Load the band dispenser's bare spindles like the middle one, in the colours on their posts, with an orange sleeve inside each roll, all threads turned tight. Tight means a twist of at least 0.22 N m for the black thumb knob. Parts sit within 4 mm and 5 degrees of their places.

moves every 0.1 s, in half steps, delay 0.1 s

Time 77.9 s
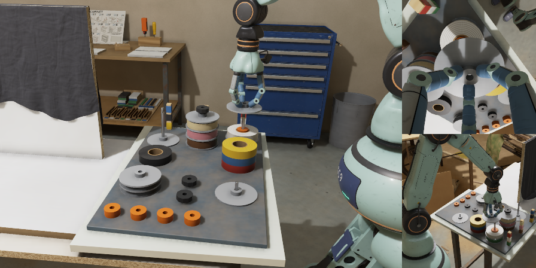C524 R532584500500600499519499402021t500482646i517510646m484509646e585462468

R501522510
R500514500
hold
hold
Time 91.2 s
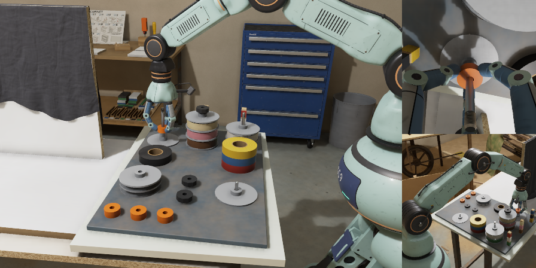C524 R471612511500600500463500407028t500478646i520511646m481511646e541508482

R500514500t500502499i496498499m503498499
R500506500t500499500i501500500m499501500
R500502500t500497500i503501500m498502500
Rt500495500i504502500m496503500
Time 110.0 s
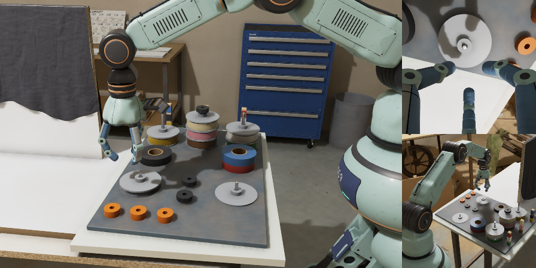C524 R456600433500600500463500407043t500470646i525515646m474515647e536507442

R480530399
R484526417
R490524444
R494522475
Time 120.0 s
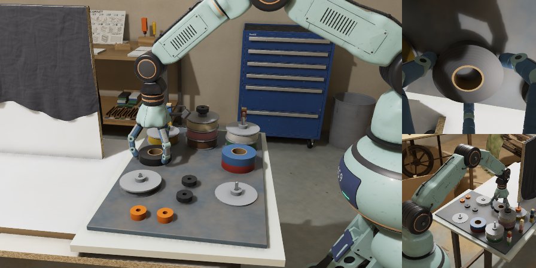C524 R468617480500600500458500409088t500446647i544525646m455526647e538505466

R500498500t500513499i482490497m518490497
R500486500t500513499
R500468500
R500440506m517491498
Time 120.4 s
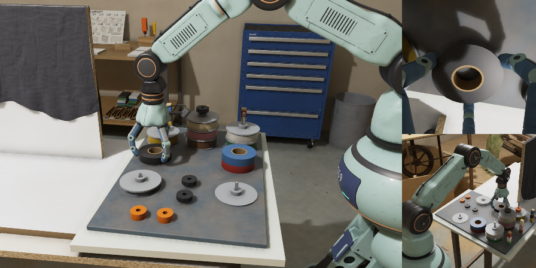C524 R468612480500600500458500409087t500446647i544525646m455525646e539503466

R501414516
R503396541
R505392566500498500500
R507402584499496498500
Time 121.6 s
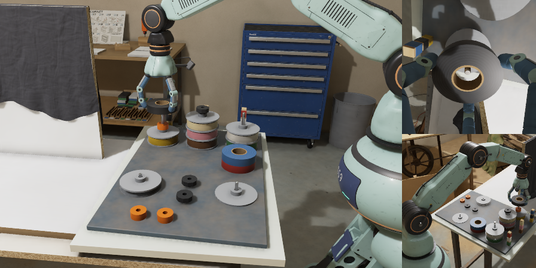C524 R470594510500600500463500407087t500446647i544525646m455525646e545500480

R502538499
R500516500
hold
hold
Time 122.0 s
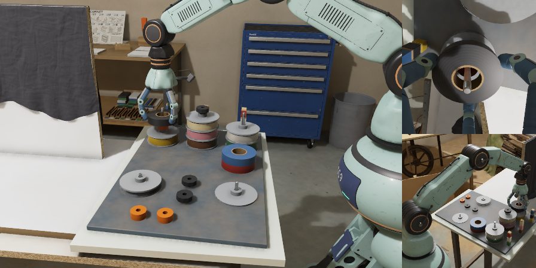C524 R471600510500600500463500407087t500446647i544525646m455525646e544502480

hold
R500502500
R500506500
R500512500
R500518500
R500524500
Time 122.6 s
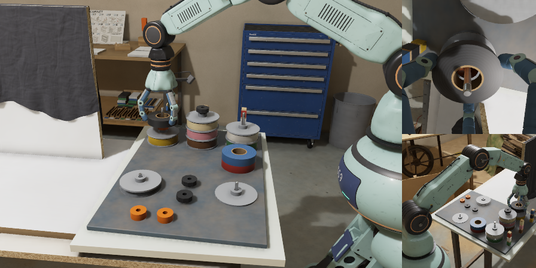C524 R471602510500600500462500407087t500446647i544525646m455525646e543503480

R500528500
R500524500
R500518500t500509500i487493499m513493499
R500510500t500503500i495498500m504498500
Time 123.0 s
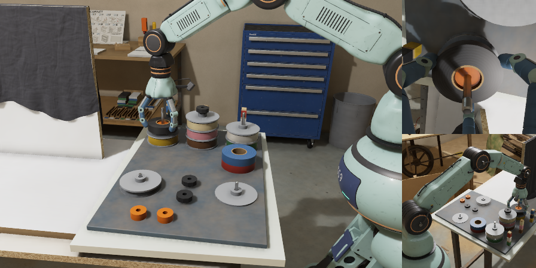C524 R470607510500600500462500407087t500446647i544525646m455525646e542506481

R500504500t500499500i501501500m499501500
R500502500t500497500i503501500m497502500
Rt500495500i504502500m496502500
Rt500493500i508504500m494504500
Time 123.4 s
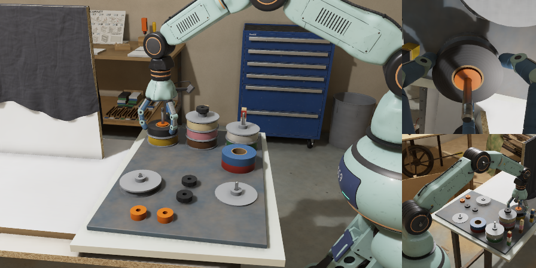C524 R470608510500600500462500407094t500443647i546526646m453527647e542506481

Rt500497500i506504500m496503500
Ri503502500
R500498500
R500486500
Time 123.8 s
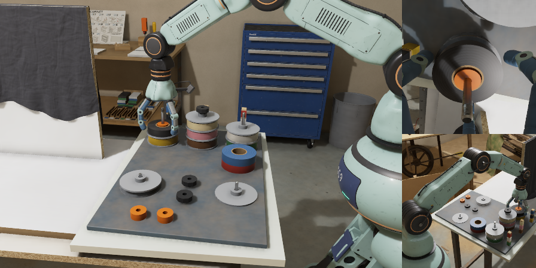C524 R470608510500600500462500407103t500440647i552530647m449530647e542506481

R500470500t500509500i495497500m505497500
R500442500t500514500i489494500m510494500
R499420498m510494500
R499414485i489494500m510494500
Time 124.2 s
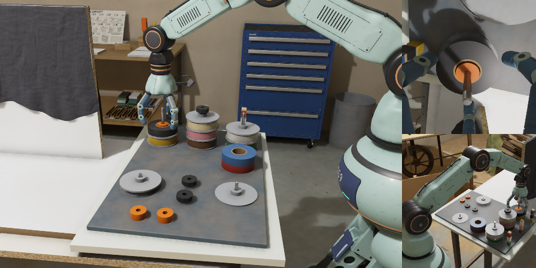C524 R470599510500600500462500407087t500450647i545526647m455526647e545500480

R497428467i490494500m510494500
R493456435t500511500i490494500m510494500
R490488402t500511500i490494500m511494500
R488514384t500512500i490494500m511494500
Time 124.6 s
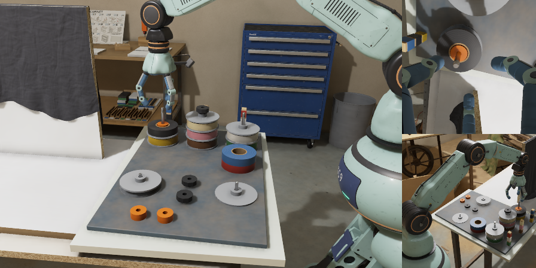C524 R469586500500600500462500407063t500459647i534519647m466519647e547494473

R487528375t500512500i491495500m509495500
R487534374t500504499i496498499m504498499
R487534375t500504500i496498500m503498500
R487536375t500503499i496497499m505497499
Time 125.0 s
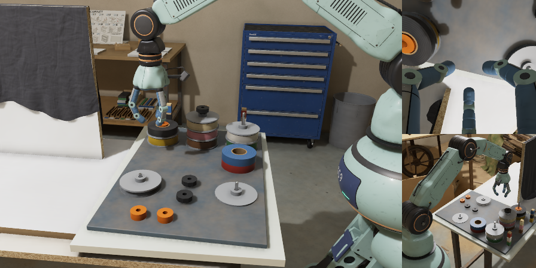C524 R466593470500600500462500407042t500470646i525514646m475514646e544494460

R488536377t500509497i490494496m511494496
R489532392t500501500i498499500m502499500
R491528410t500505499i494497498m506497498
R495528441t500498502i504503502m495503502
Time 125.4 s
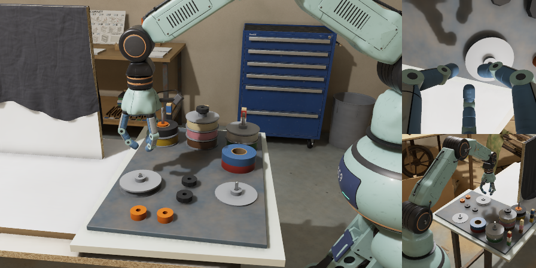C524 R464599449500600500462500407029t500475645i519511645m482511645e541498449

R499524471
R499514490i505503502
R499504498
Rt500499500
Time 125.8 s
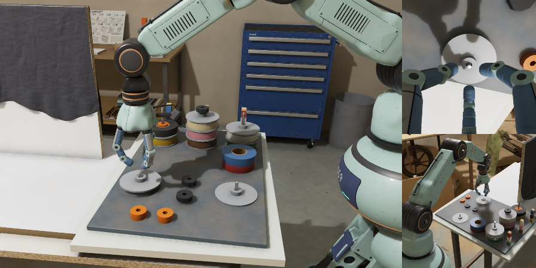C524 R463604443500600500462500407035t500474647i522513646m478513646e540500447

hold
R500500500
R498510501
R498522501
R498536501
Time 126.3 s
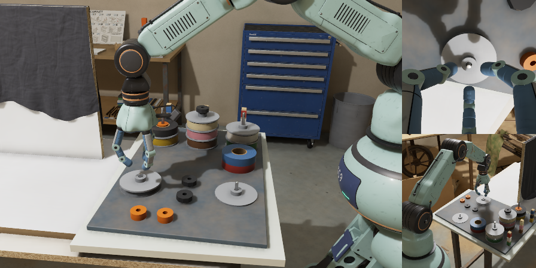C524 R463605443500600500462500407036t500473646i523513647m478513646e539502447

R498544501t500505500i496497500m504498500
R498538501
R500524500t500505500i496497500m504498500
R500512500t500505500i496498500m504497500
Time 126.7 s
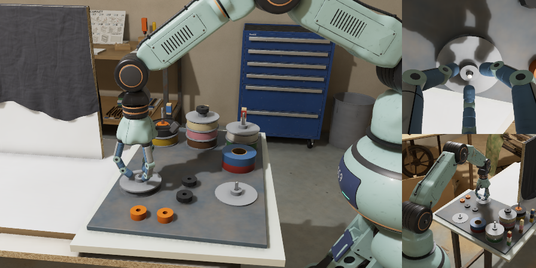C524 R463613443500600500462500407028t500478646i519511647m481511646e537506447

Rt500505500i496498500m504497500
Rt500505500i495498500
Rt500502499i497498499m502498499
R500498500t500506497i492495496m508495496
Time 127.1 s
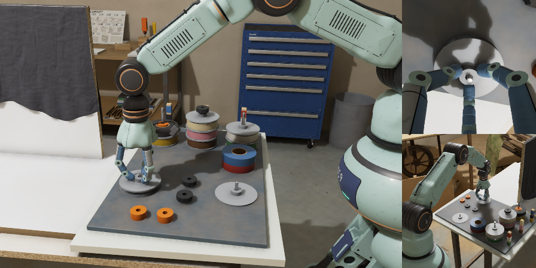C524 R463614443500600500462500407023t500481647i517510647m482510647e537506447

R500488500t500510495i487492493m513492493
R501472502i487492492m514492492
R501446504t500510495
R503426514m513493493
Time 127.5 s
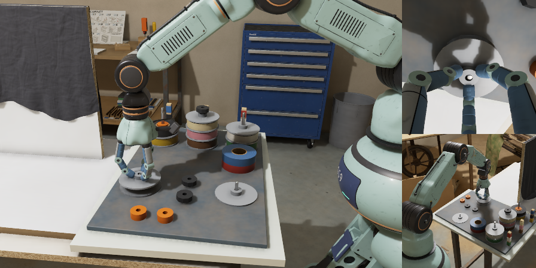C524 R463608443500600500462500407021t500482646i516509646m483509646e539502448

R505420545i488493494
R508428580
R510448604
R513464618
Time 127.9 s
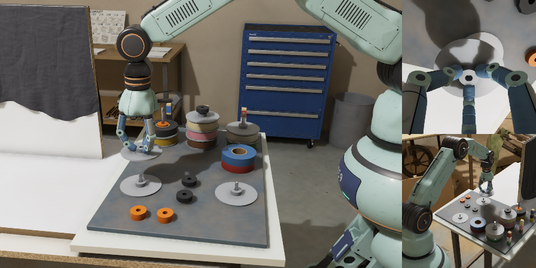C524 R464594455500600500463500407021t500482646i517509646m484510646e544494455

R514474622
R515474624
R513474625
R512476623
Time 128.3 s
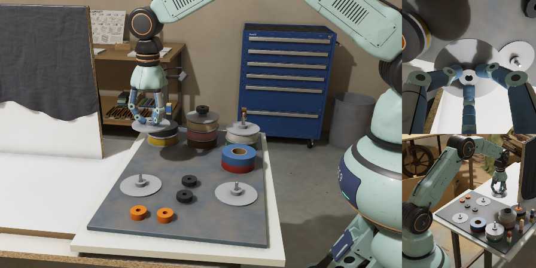C524 R468587485500600499462499407021t500482646i517509646m484510646e546492467

R512480616
R511482608
R509494582
R506506555
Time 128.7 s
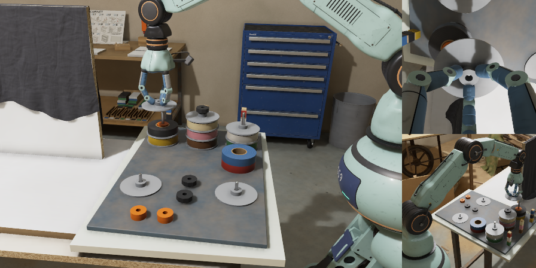C524 R470584508500600499462499407021t500482646i517509646m484510646e547495478

R503516527
R501520508
R502516499
Ri487494494
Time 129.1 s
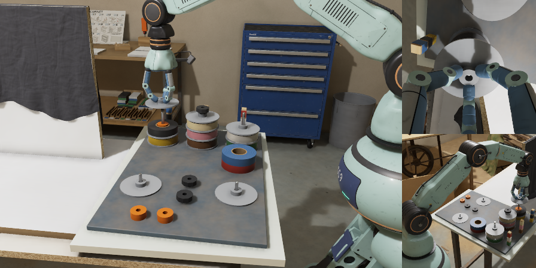C524 R471587511500600500463500407021t500482646i517509646m484510646e547497480

R499500498
hold
hold
R500504500
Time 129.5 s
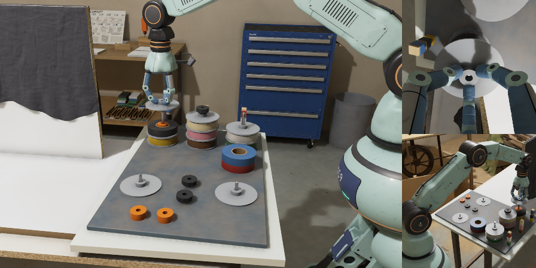C524 R471587511500600500463500407021t500482646i516509646m483510646e547497479

R500506500
R500508500
R500510500
R500510500
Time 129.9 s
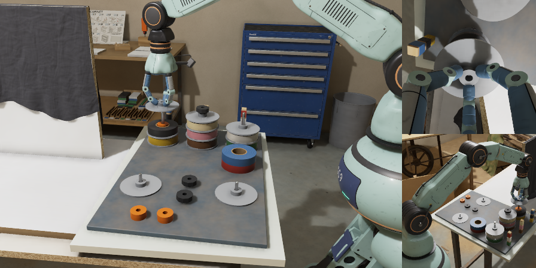C524 R471589511500600500462500407021t500482646i516509646m483510646e546498480

R500510500
R500510500
R500510500
R500510500
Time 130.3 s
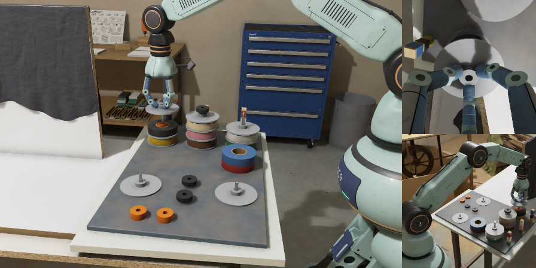C524 R471591511500600500462500407021t500482646i516509646m483510646e546498480

R500510500
R500510500
R500508500
hold
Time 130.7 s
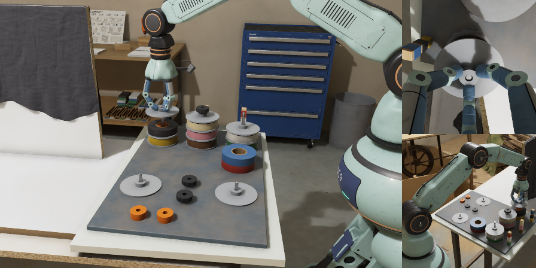C524 R471593511500600500462500407021t500482646i516509646m483510646e545499480

hold
R500500500
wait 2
R500506500
R500516500
R500530500
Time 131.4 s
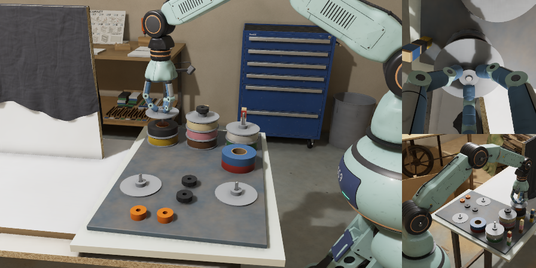C524 R471595511500600500462500407021t500482646i516509646m483510646e545500480

R500538500
R500534500
R500522500t500507497i491495496m510494495
R500512500t500502499i497498499m504498499
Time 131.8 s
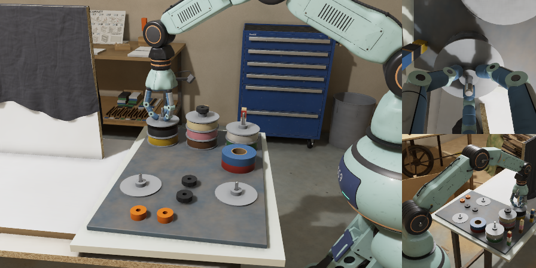C524 R471602511500600500462500407021t500482646i516510646m483510646e543503481

Rt500499500i501501500m499501500
Rt500497500i503502500m497502500
Rt500495500i504503500m496503500
Rt500493500i505503500m495503500
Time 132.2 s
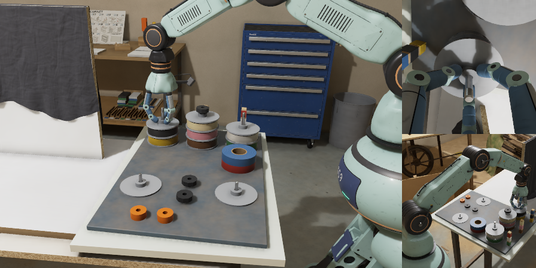C524 R471603511500600500462500407028t500479646i519511646m481511646e543503481

Rt500495500m496502500
Rt500495500i505503500m495502500
R500488500m496502500
R500470500t500497500
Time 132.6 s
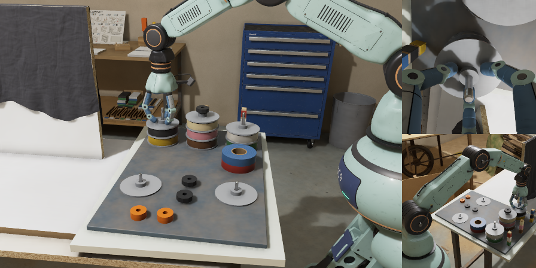C524 R471602511500600500462500407039t500473646i524514647m476514646e544503481

R500444500
R501424496
R500426475
R497442448
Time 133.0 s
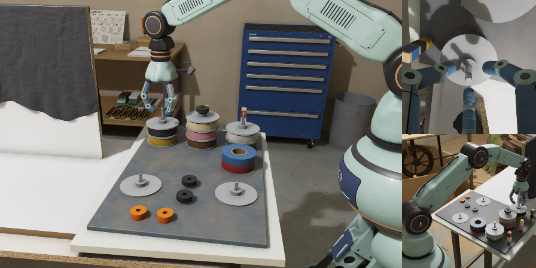C524 R471589510500600500462500407043t500470646i526515647m474515646e547496478

R496474415
R495502387
R495520375
R495528375
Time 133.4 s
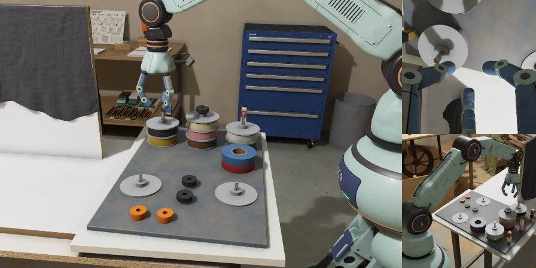C524 R470586487500600500462500407043t500470646i526515647m474515646e548491468

R496532377
R496532377
R495530375
R494530377
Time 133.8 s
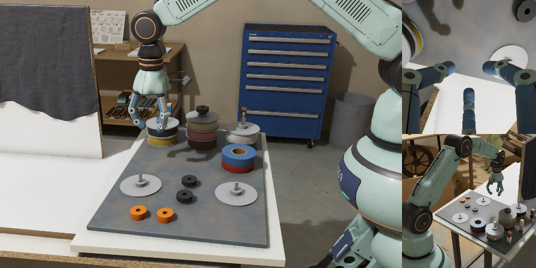C524 R469592463500600500462500407043t500470646i526515647m474515646e546491455

R496532377
R496532377
R495530375
R495530379
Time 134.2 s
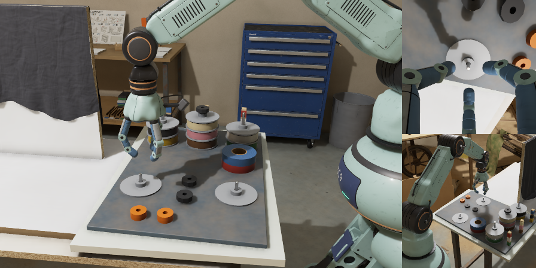C524 R467600433500600500462500407043t500470646i526515647m474515646e543496443

R496530389
R498528408
R499526441
R498522469
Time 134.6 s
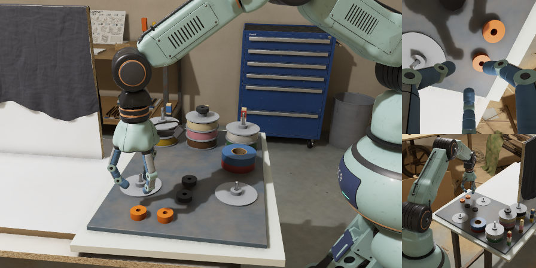C524 R467605414500600500462500407043t500470646i526515647m474515646e541502433

R499514490
hold
hold
hold
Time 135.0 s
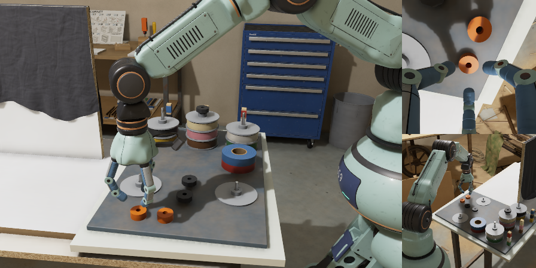C524 R467608412500600500462500407043t500470646i526515647m474515646e540503432

R500510500
R500520500
R498534501
R498542501t500504500i496497500m504498500
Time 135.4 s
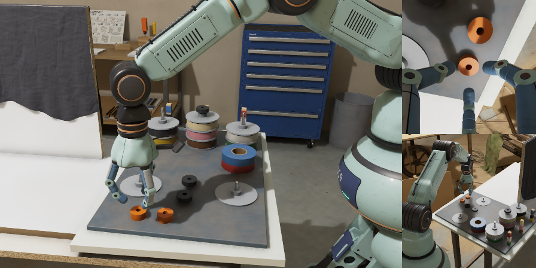C524 R466612412500600500462500407043t500470646i526515647m474515646e539506432

R500538500
R501526502t500504500i496497500
R500512500t500504500i496498500m504498500
R500504500t500504500i496498500m504498500
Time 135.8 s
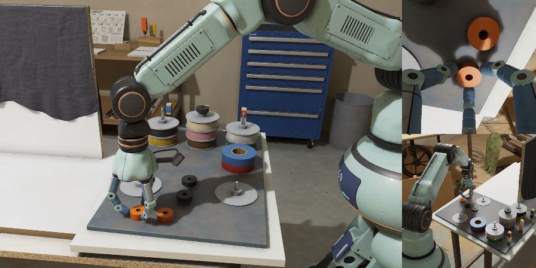C524 R466618412500600500462500407034t500475646i522512647m478513646e537509431

Rt500504500i496498500m504498500
Rt500501500i498499499m502499499
R500498500t500505498i492496497m507496497
R501486502t500509496i487493494m512493494
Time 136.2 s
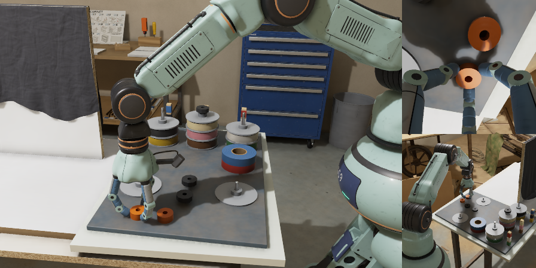C524 R466618412500600500462500407031t500477647i520511647m479512647e537509431

R501472510t500510495i486492493m513492493
R501458540
R501452571t500509496
R503454602m513493494
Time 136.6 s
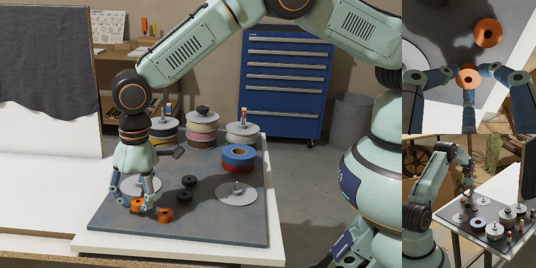C524 R467610420500600499462499407028t500478646i519510646m480511646e540503436

R506458623
R506462629
R506464629
R504462630
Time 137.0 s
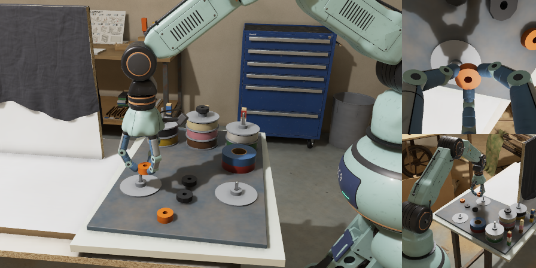C524 R468601447500600499462499407028t500478646i519510646m480511646e543495450

R504462630
R505464627
R504462630
R504462630
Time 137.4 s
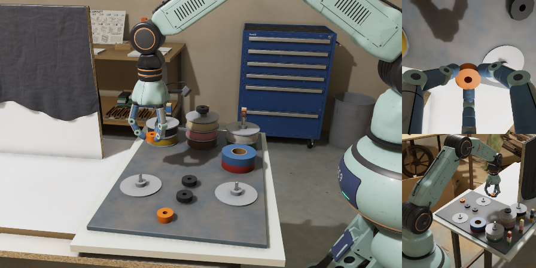C524 R469593475500600499462499407028t500478646i519510646m480511646e546492463

R505462632
R504466623
R504470613
R503482590
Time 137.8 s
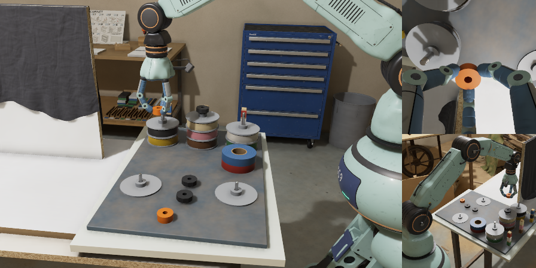C524 R470586499500600499463499407028t500478646i519510646m480511646e548494475

R503496564
R501512534
R501520510
R500516500
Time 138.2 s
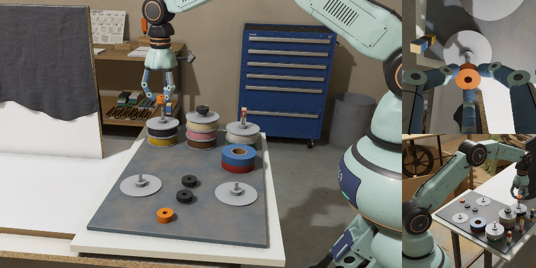C524 R471586511500600499463500407028t500478646i519510646m480511646e547497479

R499506498
hold
hold
hold
R500504500
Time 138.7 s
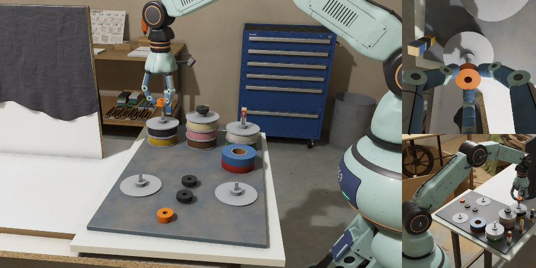C524 R471588511500600500463500407028t500478646i519510646m480511646e547497479

R500508500
R502510499
R502510499
R500510500
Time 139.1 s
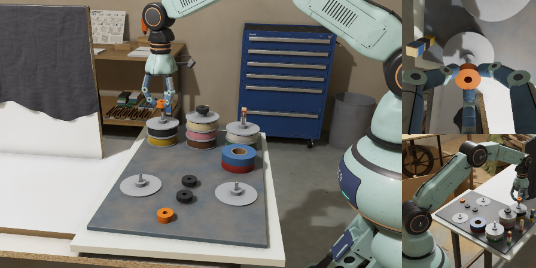C524 R471589511500600500462500407028t500478646i519510646m480511646e546497479

R500510500
R500510500
R500510500
R500510500
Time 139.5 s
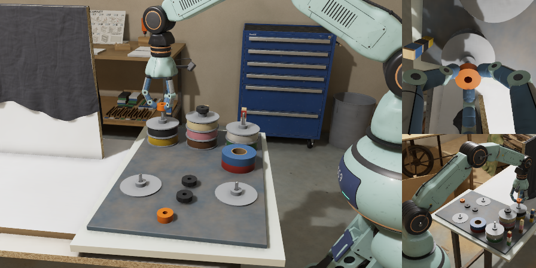C524 R471591511500600500462500407028t500478646i519510646m480511646e546498480

R500510500
R500510500
R500508500
hold
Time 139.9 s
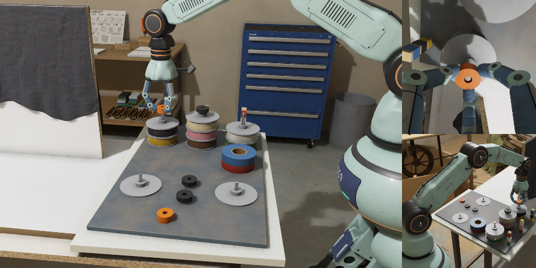C524 R471594511500600500462500407028t500478646i519510646m480511646e546499480

R500502500
hold
hold
R500510500
R500518500
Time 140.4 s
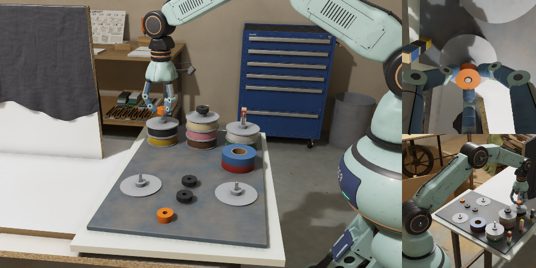C524 R471594511500600500462500407028t500478646i519510646m480511646e545500480

R500524500
R500522500t500507498i490495496m510495496
R500516500t500502499i497498499m503498499
Rt500499500i501501500m499501500
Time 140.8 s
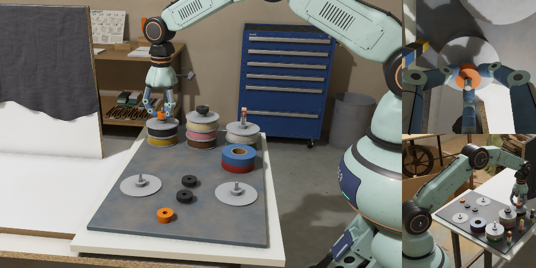C524 R471599511500600500462500407029t500477646i519511646m480511646e544501480

R500502500t500497500i503502500m497502500
Rt500496500i504502500m496502500
hold
Ri503502500m498501500
